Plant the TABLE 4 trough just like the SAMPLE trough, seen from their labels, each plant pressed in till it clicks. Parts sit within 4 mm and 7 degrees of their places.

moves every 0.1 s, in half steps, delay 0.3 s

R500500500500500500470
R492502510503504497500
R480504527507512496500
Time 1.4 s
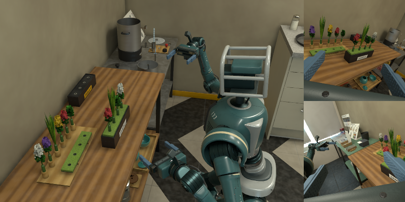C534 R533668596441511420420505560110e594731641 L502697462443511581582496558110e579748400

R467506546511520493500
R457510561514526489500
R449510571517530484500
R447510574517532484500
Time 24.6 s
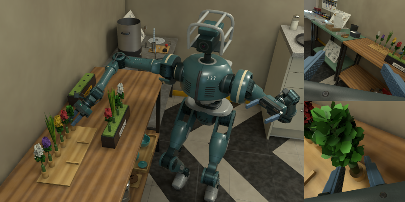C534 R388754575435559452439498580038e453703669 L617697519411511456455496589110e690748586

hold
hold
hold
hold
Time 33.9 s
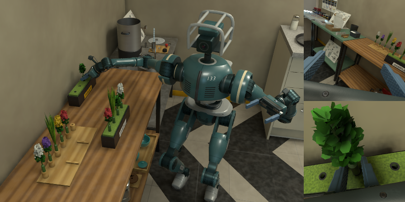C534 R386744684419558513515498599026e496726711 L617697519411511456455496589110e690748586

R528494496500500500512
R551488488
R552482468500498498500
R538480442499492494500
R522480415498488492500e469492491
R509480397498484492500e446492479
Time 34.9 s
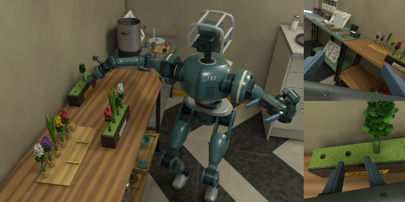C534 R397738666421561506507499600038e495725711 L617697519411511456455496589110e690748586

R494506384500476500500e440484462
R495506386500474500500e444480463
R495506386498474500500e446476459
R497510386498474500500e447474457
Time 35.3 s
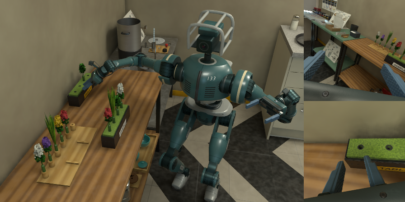C534 R396737642423563493491499600038e482720705 L617697519411511456455496589110e690748586

R496512384498474502500e449472454
R497516388498474502500
R499518389498474502500
R501522387498474502500
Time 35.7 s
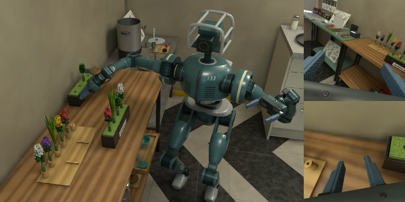C534 R395739617425563479472500596038e470715696 L617697519411511456455496589110e690748586

R501524389497474503500
R502524393497476503500
R503522403497478503500
R503520415498482502500
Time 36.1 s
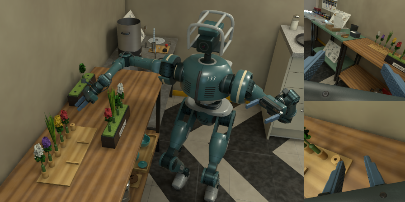C534 R395743593429561464455499589038e460708683 L617697519411511456455496589110e690748586

R502516436498486502500
R500510455498490500500
R499504478498494500500
hold
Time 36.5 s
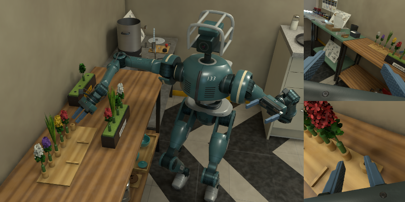C534 R396748572435559453441500581038e453703669 L617697519411511456455496589110e690748586

hold
R500500502
R498502498
R485508489500500502500
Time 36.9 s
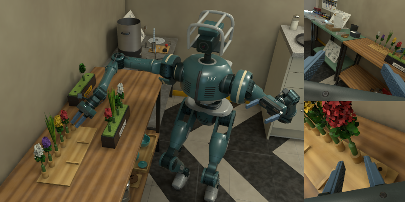C534 R396749565437559449437500578038e451702665 L617697519411511456455496589110e690748586

R473514480503500503500e492488465
R468516475e491484459
R466512475502500502500
R468510477
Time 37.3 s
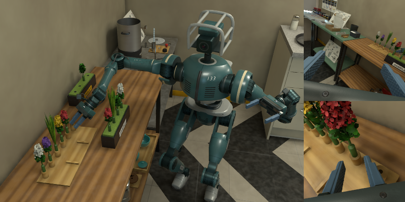C534 R394750564437558449437500578038e451702664 L617697519411511456455496589110e690748586

R475508479
R483502488
hold
hold
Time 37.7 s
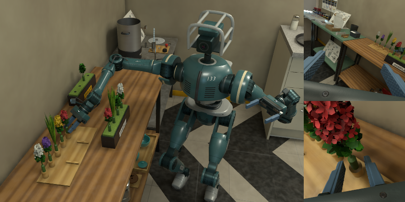C534 R387753559436558450437498578038e449699655 L617697519411511456455496589110e690748586

R500500500
R500500500500500502462
hold
hold
hold
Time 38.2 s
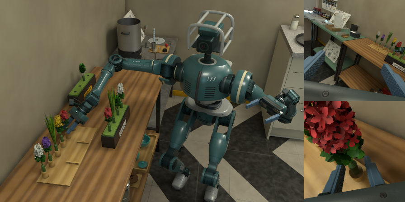C534 R385753558436558450437498578037e449699652 L617697519411511456455496589110e690748586

hold
hold
hold
hold
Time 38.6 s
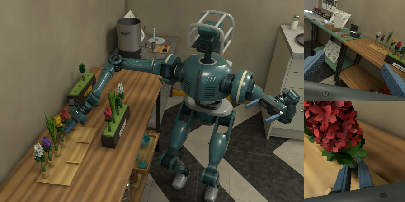C534 R386753557436558450437497577014e449699652 L617697519411511456455496589110e690748586

R498482500
R498462500
R500448500500500500500
R501446506
R500452529500504500500
R500462555500510500500
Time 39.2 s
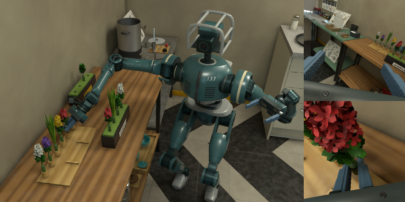C534 R385749557436558450437497578014e449699653 L617697519411511456455496589110e690748586

R500474582500514500500
R499484603500516500500
R497488612498518500500
R495490614500520500500
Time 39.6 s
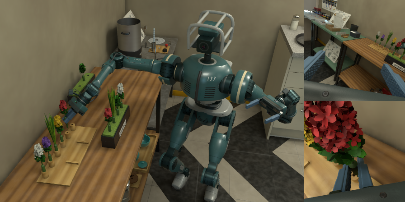C534 R385739564434558452440497580014e450698660 L617697519411511456455496589110e690748586

R491492613500522500500
R489494613500522500500
R489494613500524500500e539538555
R487490614500524500500e540540548
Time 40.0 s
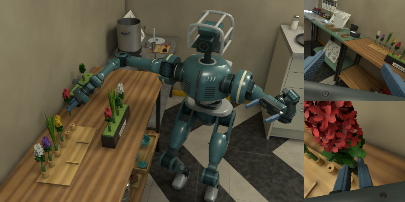C534 R385736587428558461451498587014e456705677 L617697519411511456455496589110e690748586

R487488614500524500500e541538544
R487488616500524500500e542534542
R489490613500524500500e539528534
R488494611500524500500e538522532
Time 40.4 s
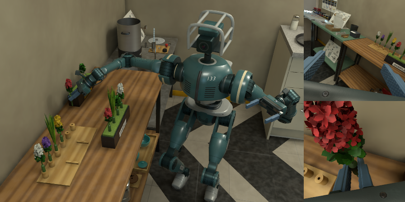C534 R382734611423557473466498594014e464713689 L617697519411511456455496589110e690748586

R489498603500522500500e532520525
R489498589500520500500e527514520
R491498568500516502500e519512512
R495498548500512502500
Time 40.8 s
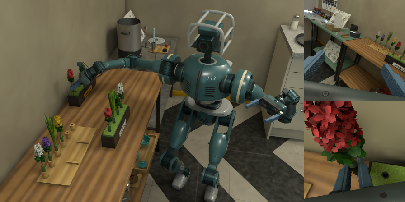C534 R380732635419558487483499599014e473720697 L617697519411511456455496589110e690748586

R498502525
hold
R500500500
hold
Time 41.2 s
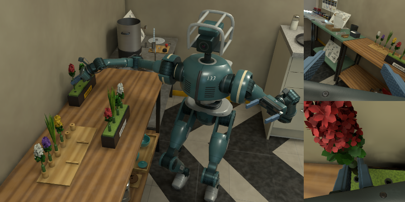C534 R378732651418557497495499600014e478722700 L617697519411511456455496589110e690748586

hold
R501502496
R502506491
R504506489
R502506489
R502506491502500500500
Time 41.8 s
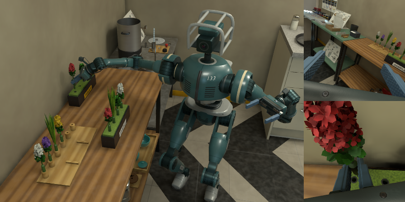C534 R378732651418557497496499600014e478722701 L617697519411511456455496589110e690748586

R502506491
R504506489
R503508493
R502510498
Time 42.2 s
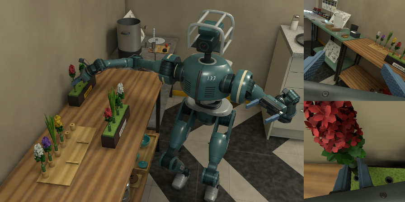C534 R379733649418557497496498600014e477722700 L617697519411511456455496589110e690748586

R500512500
R500512500
R500510500
R500512500
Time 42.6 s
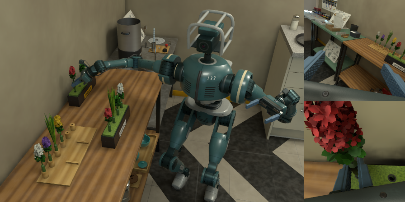C534 R379735648418557498496498600014e477722700 L617697519411511456455496589110e690748586

R500512500
R500512500
R500510500
R500512500
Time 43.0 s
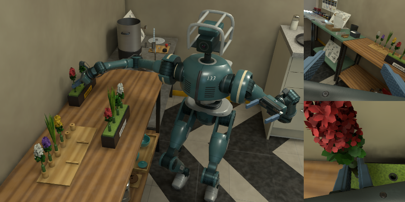C534 R379738648418557498495498600014e478722700 L617697519411511456455496589110e690748586

R500512500500500498500
R500512500
R500512500
R500512500e504510501
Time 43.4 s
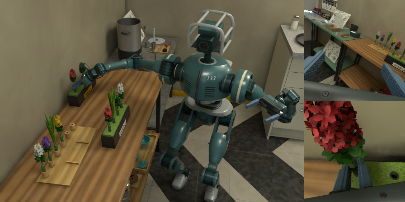C534 R379740648418557498495498600014e478722701 L617697519411511456455496589110e690748586

R500512502
R502512500
R502514500
R500520500
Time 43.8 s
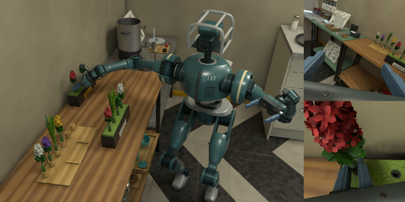C534 R379742648418557497495498600014e478723701 L617697519411511456455496589110e690748586

R500524502
R500528502
R502532502
R498504500500500498500
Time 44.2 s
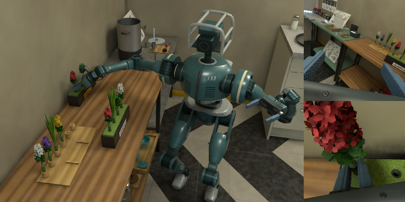C534 R379743648417556497495498600014e478723701 L617697519411511456455496589110e690748586

R500504500
hold
hold
hold
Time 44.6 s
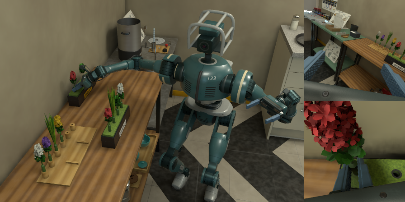C534 R379743648417556497495498600014e478723701 L617697519411511456455496589110e690748586

hold
R502500500502500498500
R502496500
R502494500
hold
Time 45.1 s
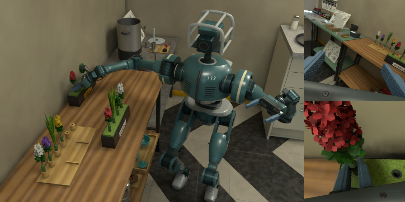C534 R379743648418557497495498600014e478723701 L617697519411511456455496589110e690748586

hold
R502498500500500500500
hold
hold
hold
R500500500
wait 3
R500500500500500500512
hold
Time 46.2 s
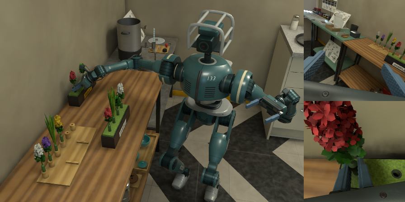C534 R379743648418557497496498600014e478723701 L617697519411511456455496589110e690748586

hold
hold
hold
hold
R527494502500500500512
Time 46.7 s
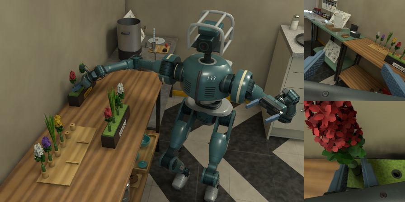C534 R379743648418557497496498600026e478723701 L617697519411511456455496589110e690748586

R553490500
R568492484
R570496466502502498500e512508506
R565500444501504496500e490502494
R558500429499506496500e469490482
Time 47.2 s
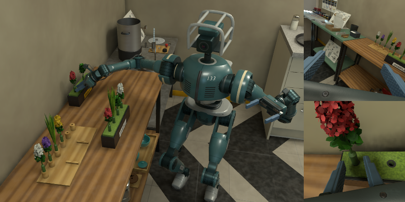C534 R386742648418557497496498600038e481724703 L617697519411511456455496589110e690748586

R545500428499506496500e457482473
R535500437501504496500e456482471
R524502451501504496500
R517502465
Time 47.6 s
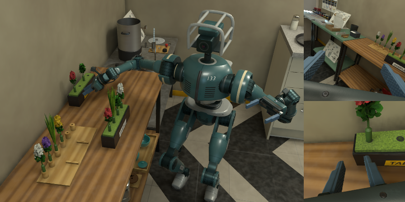C534 R399741636419558500499498600038e480723702 L617697519411511456455496589110e690748586

R508500482
hold
hold
hold
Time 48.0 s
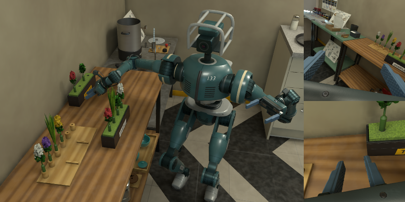C534 R404741626420560502501498600038e472720696 L617697519411511456455496589110e690748586

R500494500 L500494500
R500484500e500484500 L500484500e500484500
R500472500e500468500 L500472500e498470502
R500462500e500458500 L500462500e498460502
R500454500e500458500 L500454500e501456496
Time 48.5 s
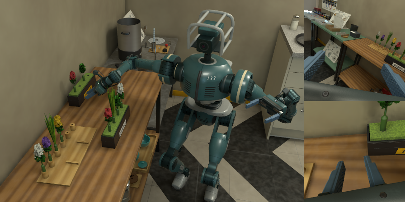C534 R404741626420560502501498600038e472719696 L617696519411511456455496589110e690747586

R500446500e498456498 L500446500e504450491
R500452500e500458498 L500452500e503454495
R500458500e500458500 L500458500e500458500
R500458500e500458500 L500460500e498458502
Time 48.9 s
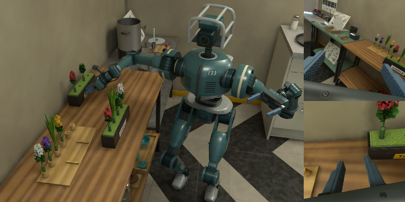C534 R404731626420560502501498600038e472711696 L617687519411511456455496589110e690740585

R500458500e500456500 L500458500e500458500
R500456500e500458500 L500456500e502458498
R500460500e500460500 L500460500e500460500
R500460500e500460500 L500460500e500460500
